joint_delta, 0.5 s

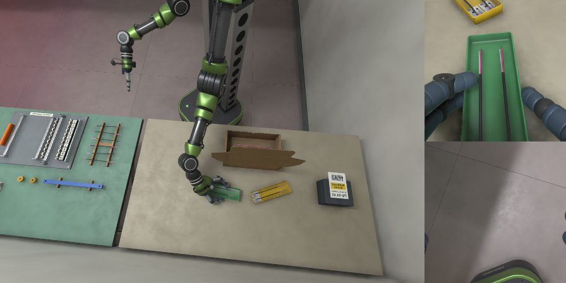R joints 17 -14 91 55 -62 63, 458 -238 -21, 43 -2 -90, -32 -94 -14, 126, tips 0 -75 146, 12 74 147, -12 74 147. L joints 31 21 50 121 44 12, 446 647 26, -49 62 -62, 85 51 -15, 46, tips 0 32 145, 12 -26 145, -12 -35 147. Torso joints 696. Base. Camera 547 710 995, -22 -28 -94, -77 64 -1

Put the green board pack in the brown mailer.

L499478584549534429482t500488498i500505499m500515497 B500500500
